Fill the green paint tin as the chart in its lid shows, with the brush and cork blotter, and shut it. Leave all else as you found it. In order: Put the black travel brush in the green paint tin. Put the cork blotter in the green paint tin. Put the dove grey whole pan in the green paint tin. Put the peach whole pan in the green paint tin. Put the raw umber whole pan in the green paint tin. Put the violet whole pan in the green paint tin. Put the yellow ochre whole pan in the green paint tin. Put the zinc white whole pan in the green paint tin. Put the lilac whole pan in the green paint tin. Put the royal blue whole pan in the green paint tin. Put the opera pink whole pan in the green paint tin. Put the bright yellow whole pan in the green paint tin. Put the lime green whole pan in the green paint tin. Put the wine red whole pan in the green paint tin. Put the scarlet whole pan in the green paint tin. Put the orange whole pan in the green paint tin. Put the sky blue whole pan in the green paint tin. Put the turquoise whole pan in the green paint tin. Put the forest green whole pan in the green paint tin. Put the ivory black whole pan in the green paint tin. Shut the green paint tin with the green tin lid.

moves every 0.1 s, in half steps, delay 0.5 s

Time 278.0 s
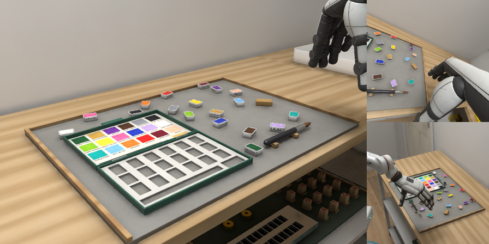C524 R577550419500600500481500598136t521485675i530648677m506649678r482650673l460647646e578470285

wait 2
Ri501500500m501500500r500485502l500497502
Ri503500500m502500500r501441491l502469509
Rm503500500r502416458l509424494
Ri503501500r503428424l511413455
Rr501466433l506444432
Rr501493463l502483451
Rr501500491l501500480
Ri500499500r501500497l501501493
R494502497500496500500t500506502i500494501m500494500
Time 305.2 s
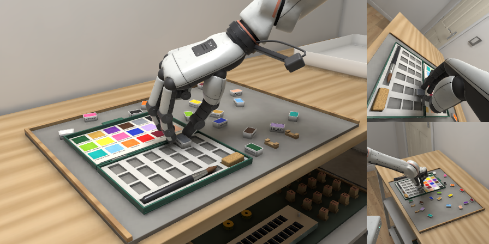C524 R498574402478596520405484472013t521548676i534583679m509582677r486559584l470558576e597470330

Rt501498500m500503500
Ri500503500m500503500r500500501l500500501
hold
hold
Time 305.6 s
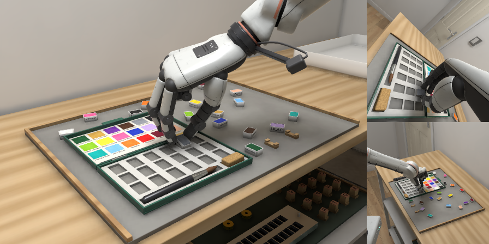C524 R498574402478595520405484472014t520547677i534584679m509582677r486559584l470558576e597470330

Rr500500501
R502496500
R502490500l501499501
R502482500m500501501r500500503l501498504
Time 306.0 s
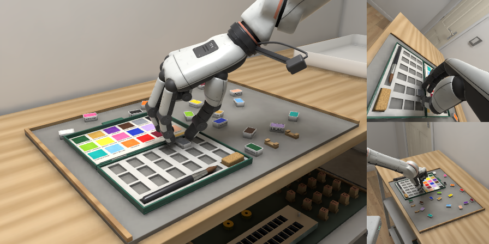C524 R498574402478595520405484472020t521545677i534588679m509586677r486559585l469558577e597470330

R502474500r500498504l501498505
R502476500i500499500r500499506l501499505
Ri500499499r500499504
Rr500500503l500500502
Rr500500502
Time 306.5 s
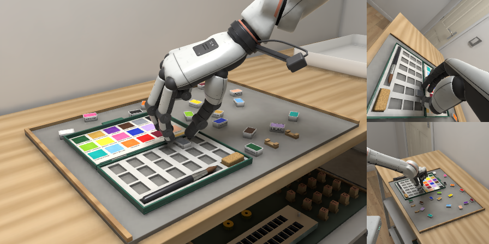C524 R498573402478595520405484472021t521545677i534588679m509586677r486559586l469557578e598470329

Rl500500501
R505494506498504500500t500496500i500505500m500505500
R509486515498512500500
R519480534498524498500
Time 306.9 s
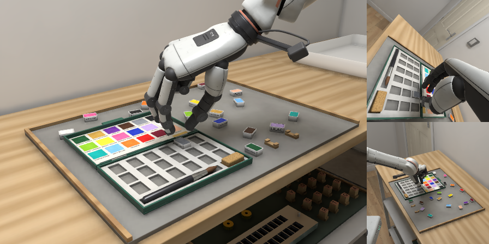C524 R498570402478595520405484472021t521545677i534587678m509587678r486557592l470555583e599469328

R531480558496538496500
R541484575493550495500
R543490583492556495500
R543494583494556497500
R541496581494554497500
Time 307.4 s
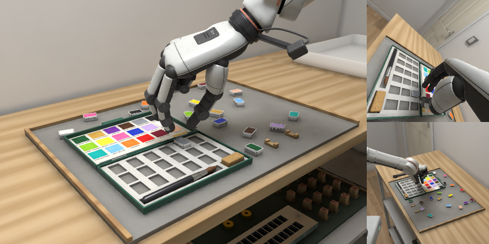C524 R499568403479596520404484476027t521542677i534591678m509591678r486557594l469555584e599469327

R541496575496550498500
R539498573496548498500
R536498567496546498500
R534500563496542498500
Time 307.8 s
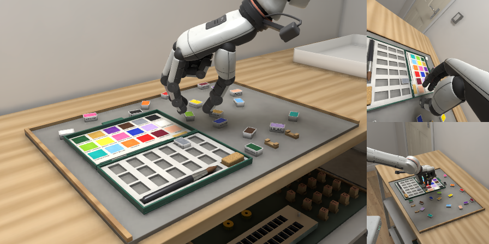C524 R506566416488597520401486505030t521541677i534592678m509592678r486557594l469555584e600469326

R533500561496542500500
R533502561496542500500
R536504563496540500500
R536504563496542500500
